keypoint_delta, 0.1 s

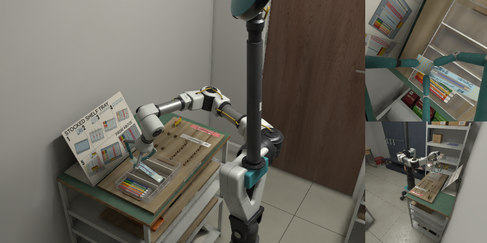R -231 1386 1577, -35 91 22, 77 41 -49, 33, tips 0 -23 168, 20 11 168, -20 12 168. Base. Camera 1491, 0 59 81, 100 0 0

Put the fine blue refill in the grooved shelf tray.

R500509499502499500494496505t500500500i498500499m502500499 B500500500
